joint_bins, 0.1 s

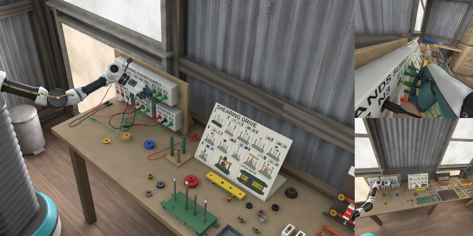R joints 34 51 54 -11 -69 101, 426 -809 226, 35 -41 -84, -41 -87 26, 1, tips 18 35 106, 18 58 107, 6 45 63, -10 43 56, -22 42 50. Torso joints 397. Base. Camera -1045 -1499 1271, 76 28 -59, 34 -94 0

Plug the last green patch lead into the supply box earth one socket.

130 127 126 126 129 127 0 128 128 128 128 128 128 128 128 128 128 128 128 128 128 128 128 128 128 128
